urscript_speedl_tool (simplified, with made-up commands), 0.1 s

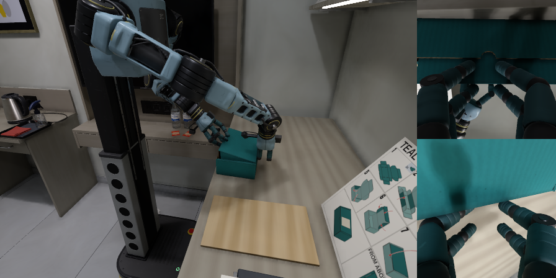R 217 479 786, 12 88 45, 22 -47 85, 30, tips 19 -23 131, 19 23 131, -19 23 131, -19 -23 131. L 51 437 839, 70 69 -19, 26 0 97, 25, tips 19 19 131, 19 -22 132, -19 -19 132, -19 18 131. Base. Camera 1389, -1 46 89, 100 2 0

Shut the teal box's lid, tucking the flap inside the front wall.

right: speedl(in_tool([0.000, 0.000, 0.000, 0.00, 0.00, 0.00]), a=5)
right: rq_move(187)
right: set_thumb([0.000, 0.000, 0.000])
right: set_index([0.000, 0.000, 0.000])
right: set_middle([0.000, 0.000, 0.000])
right: set_ring([0.000, 0.000, 0.000])
left: speedl(in_tool([0.038, 0.006, 0.023, 0.03, 0.37, 0.00]), a=5)
left: rq_move(191)
left: set_thumb([0.000, 0.000, 0.000])
left: set_index([0.000, 0.000, 0.000])
left: set_middle([0.000, 0.000, 0.000])
left: set_ring([0.000, 0.000, 0.000])
set_base([0.000, 0.000, 0.00])
